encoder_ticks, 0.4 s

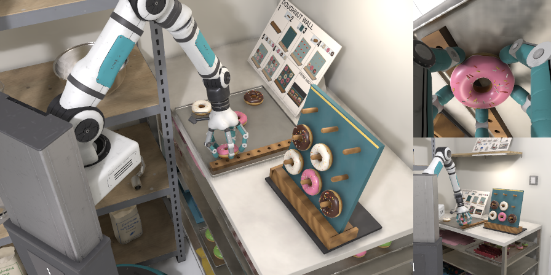R joints 18 38 115 -30 35 32, 467 -206 34, -16 -25 -96, 91 -42 -4, 73, tips 0 -44 147, 43 -14 147, 26 36 147, -26 36 147, -42 -14 147. Torso joints 734. Base. Camera -563 -835 1146, 62 43 -66, 54 -84 -3
2251,2477,3355,1711,2451,2416,73,0,-44,147,43,-14,147,26,36,147,-26,36,147,-42,-14,147,734,0,0,2048

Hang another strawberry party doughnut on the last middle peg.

2258,2428,3374,1723,2467,2391,57,0,-41,147,40,-12,147,24,33,146,-23,33,147,-38,-12,147,734,0,0,2048
